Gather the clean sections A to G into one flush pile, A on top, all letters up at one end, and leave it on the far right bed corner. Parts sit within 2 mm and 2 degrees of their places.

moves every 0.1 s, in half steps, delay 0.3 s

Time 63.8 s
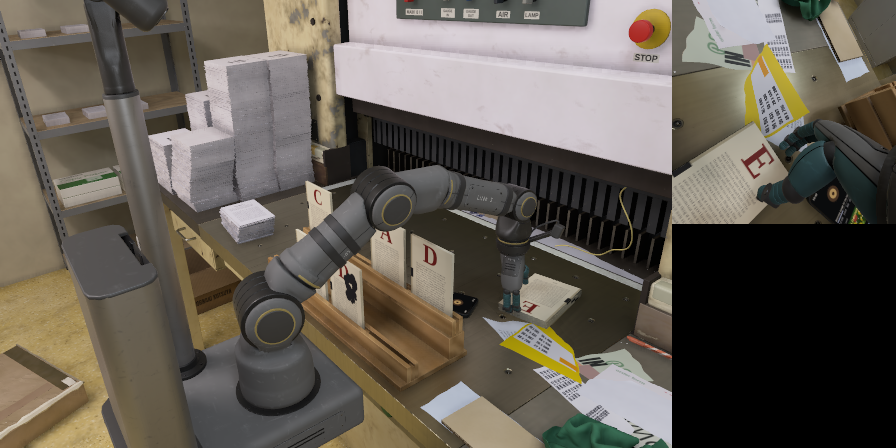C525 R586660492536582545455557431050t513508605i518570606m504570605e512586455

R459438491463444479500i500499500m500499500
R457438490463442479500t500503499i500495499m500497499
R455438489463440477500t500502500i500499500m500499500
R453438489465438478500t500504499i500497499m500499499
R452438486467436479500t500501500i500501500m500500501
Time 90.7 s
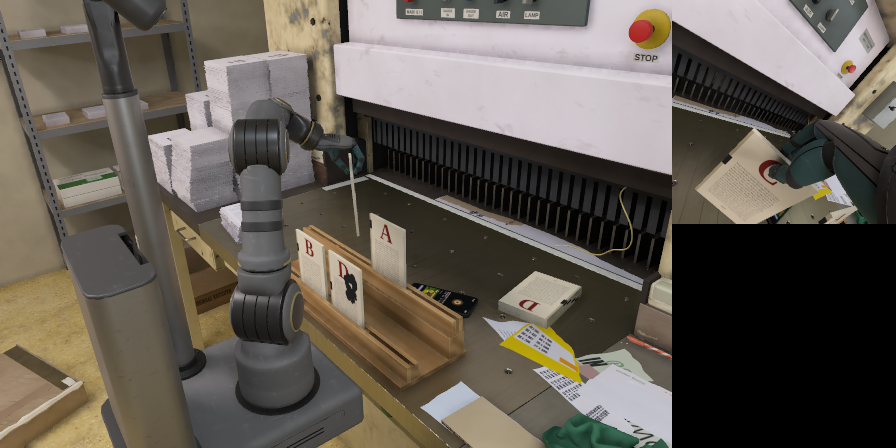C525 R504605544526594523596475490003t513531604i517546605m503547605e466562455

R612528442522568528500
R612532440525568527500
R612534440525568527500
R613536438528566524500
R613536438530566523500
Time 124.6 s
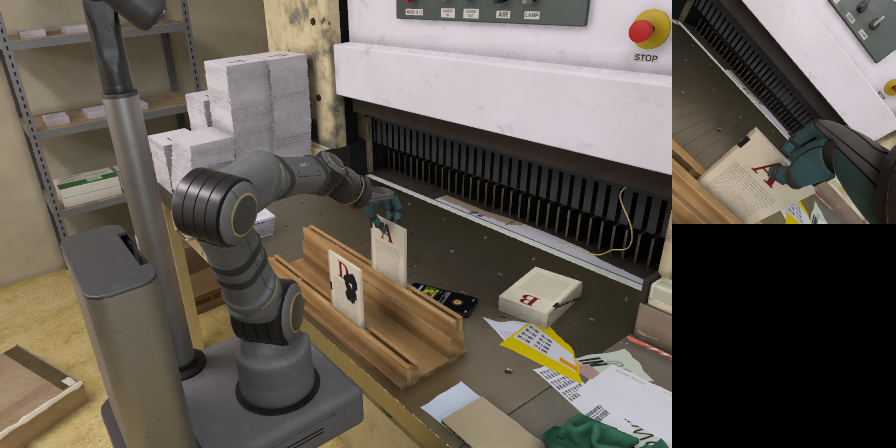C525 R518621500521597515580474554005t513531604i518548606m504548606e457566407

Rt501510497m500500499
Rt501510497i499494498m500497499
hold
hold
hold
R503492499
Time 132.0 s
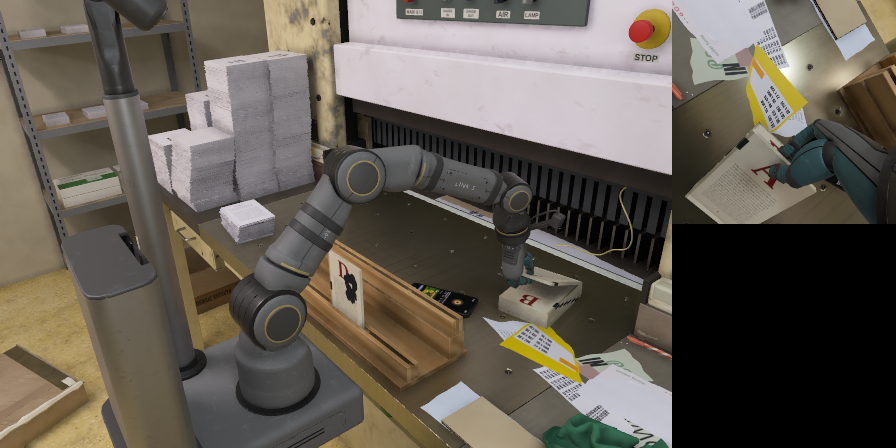C525 R589650490556566550452575455004t512531605i517547606m503547606e502577459

R499526497485500518500t500494500i499507500m500506500
R501522498484500518500t501488499i500513498m500510499
R500518500484500518500t501485499i500519498m500514500
R502514501486498516500t500483500i500519499m500516500
R502512501489498513500t500487500i500513500m500515500
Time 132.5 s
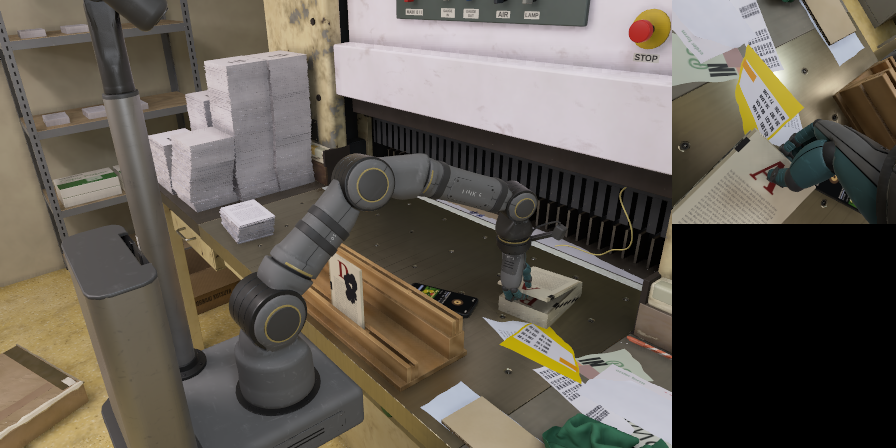C525 R588657489549575544444566450014t512526605i517552606m503552606e505581461

R503512499492498510500m501513499
R500510500494498506500i501501501m501509499
R500510500m500503500
R500510500497498503500m500498500
R500510500499498502500m500496500
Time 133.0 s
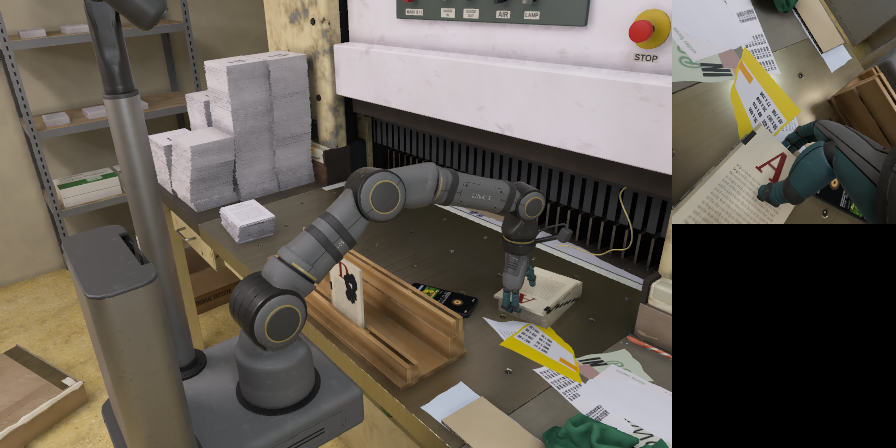C525 R588660489541583538439556444055t513507604i517573605m504574605e510588464

R500508500500498500500m500497500
R497506497503498499500
R494504494503498497500
R489500488506498496500
R488498485506498494500
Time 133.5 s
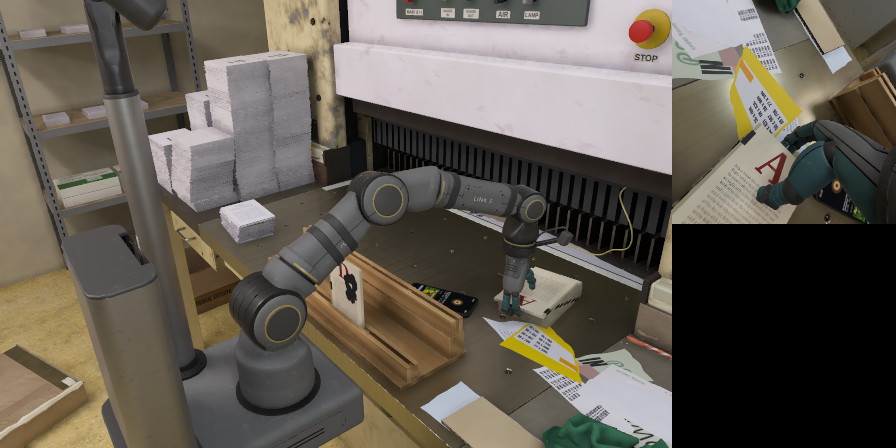C525 R588662489539584537439554442055t513506604i518573606m504573605e511590464

R489498488
R494498494503500497500
hold
hold
hold
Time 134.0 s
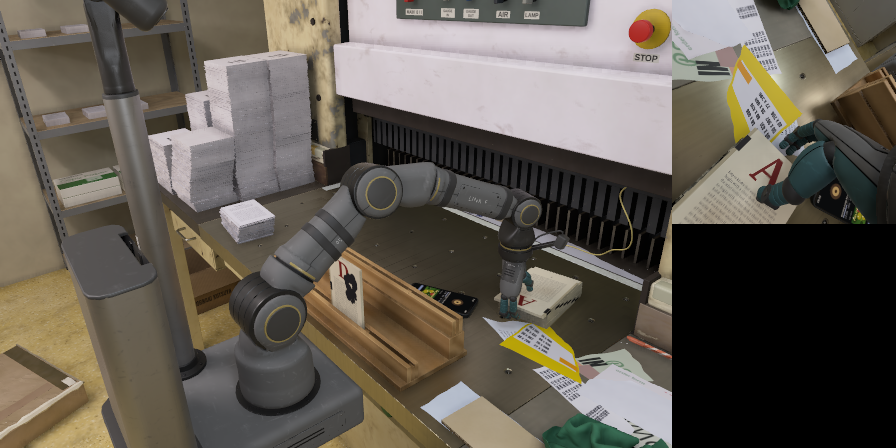C525 R586662487542581540441558444055t513506604i518573606m504573605e509586463

R496486507501490498500
R493474515501482498500
R494474519501476498500
R499482515500480500500
R506494513500486500500
R510498509
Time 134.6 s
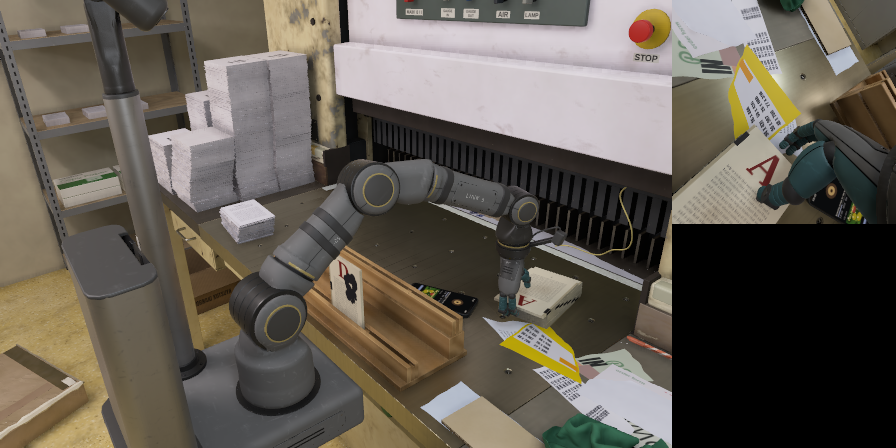C525 R585660488540581543445559441055t513506604i518573606m504573605e508584463

R511500510
R512498508
R512498508
R510500508
R510500508
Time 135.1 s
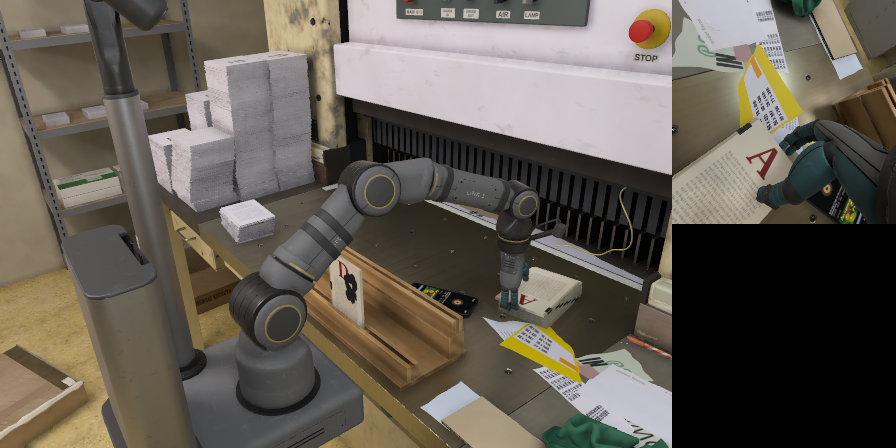C525 R586659491537581546450559437055t513506604i518573606m504573605e508585463

R508500507
R508500507
R506500506
R506498506
hold
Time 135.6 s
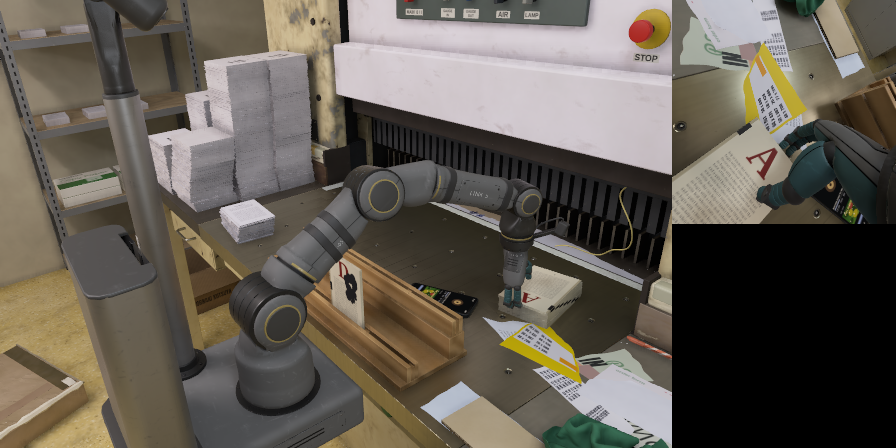C525 R588659492537581546450559437055t513506604i518573606m504573605e510587464

hold
hold
hold
R497496495
R494490492t500498500i500503500m500503500
R487472487501502498500t500492500i500508500m500508500
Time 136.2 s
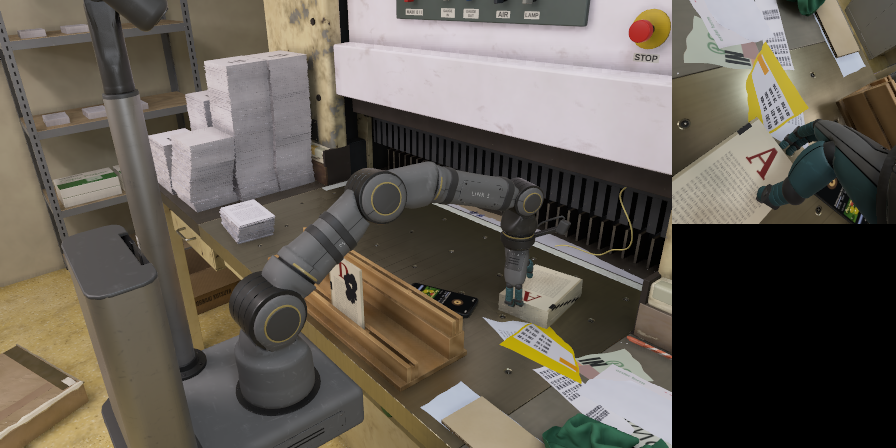C525 R589659493537581546450559437055t513506604i518573606m504573605e511589464

R482452484t500487500i500513500m500513500
R478434478501506498500t500486499m500514500
R473422474501508496500i500508498
R471416472501510496500
R470414471503510497500m500501500
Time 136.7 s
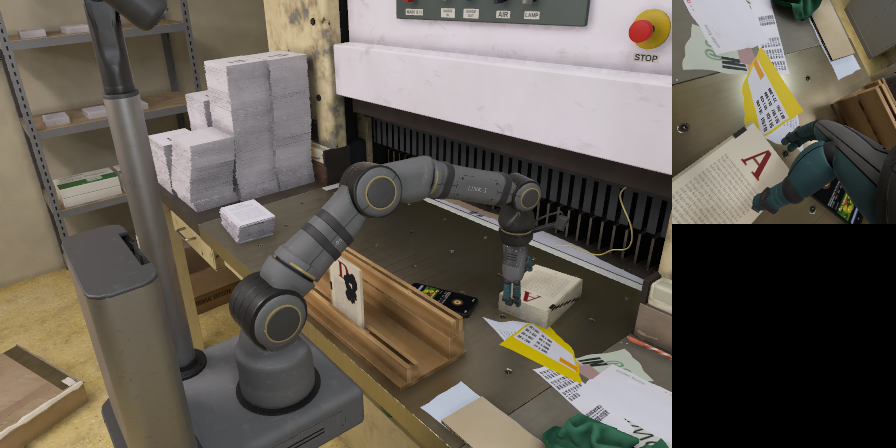C525 R587654492538580546450560437076t513495605i518584606m504583605e508586463

R470414471503508497500
R470416471505508497500
R471420472505508497500
R475428473504508499500
R480438477
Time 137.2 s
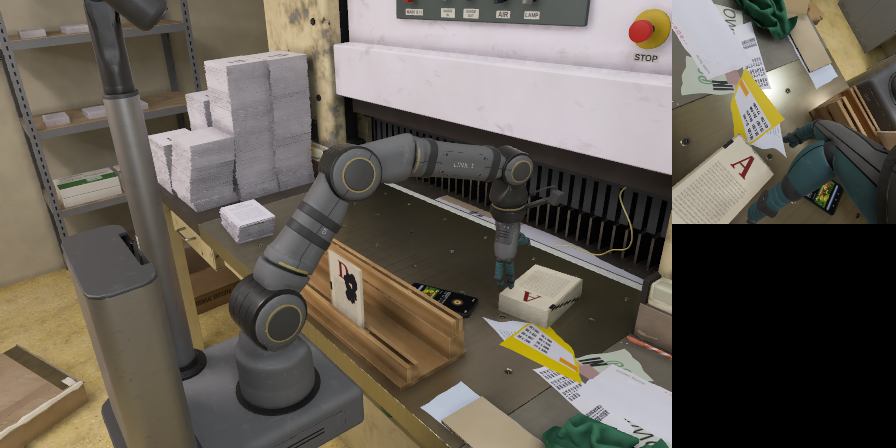C525 R581638486543578545448562442081t513490603i518586605m504590605e500576459

R484450480502504501500
R489468488
R494482494502502501500
R499494497
hold
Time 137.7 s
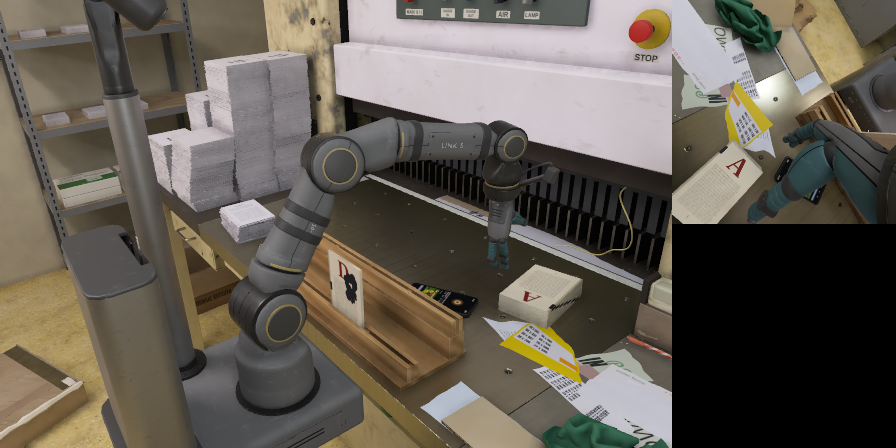C525 R577625482545577545446564445081t513490603i518586605m504590605e494569454

hold
hold
hold
hold
hold
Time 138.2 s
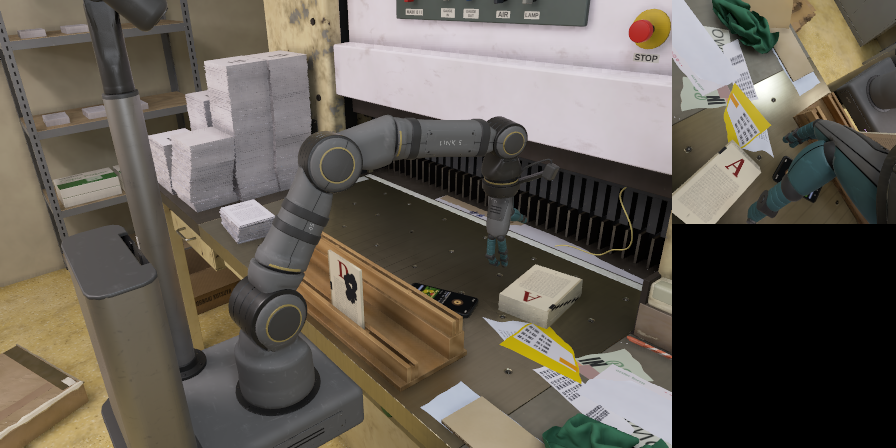C525 R576624481545577545445564446081t513490603i518586605m504590605e493569454

hold
hold
hold
hold
hold
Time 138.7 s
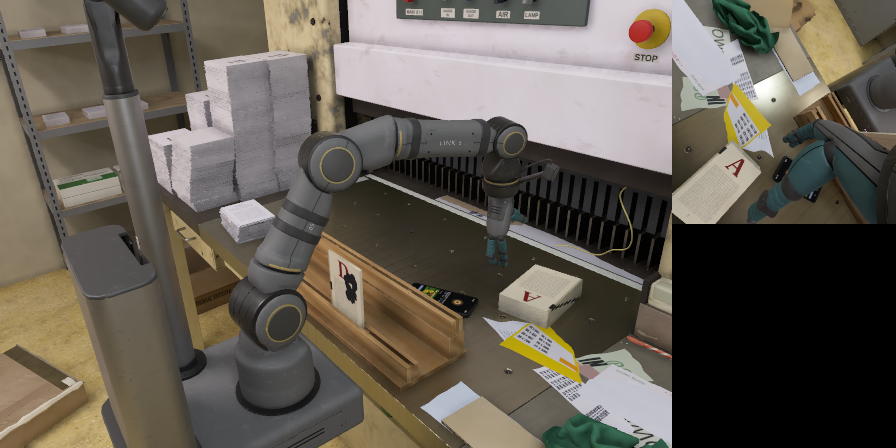C525 R576624481545577545445564446081t513490603i518586605m504590605e493569454

done
